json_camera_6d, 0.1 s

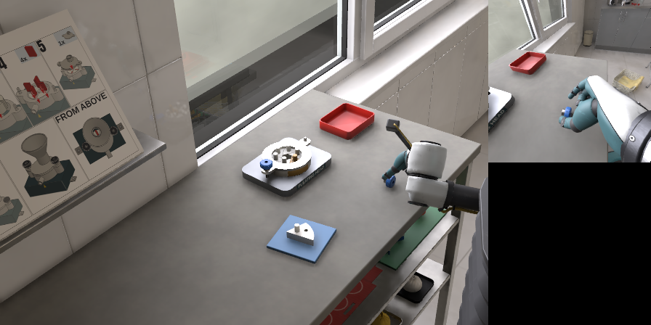R 365 17 1532, -40 44 81, 65 -48 59, 28, tips 15 17 124, 15 76 125, 7 44 74, -10 40 66, -21 39 60. Base. Camera 972, -8 -81 -57
{"arm": {"position": [0.365, 0.017, 1.532], "rotation": [-0.640, -0.763, 0.093, 0.655, -0.478, 0.585], "gripper": 0.028, "thumb": [0.015, 0.017, 0.124], "index": [0.015, 0.076, 0.125], "middle": [0.007, 0.044, 0.074], "ring": [-0.010, 0.040, 0.066], "little": [-0.021, 0.039, 0.060]}, "base": [0.000, 0.000, 0.000]}

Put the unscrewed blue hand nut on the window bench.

{"arm": {"position": [0.365, 0.021, 1.535], "rotation": [-0.640, -0.762, 0.093, 0.655, -0.478, 0.585], "gripper": 0.028, "thumb": [0.015, 0.017, 0.124], "index": [0.015, 0.076, 0.125], "middle": [0.007, 0.044, 0.074], "ring": [-0.010, 0.040, 0.066], "little": [-0.021, 0.039, 0.060]}, "base": [0.000, 0.000, 0.000]}
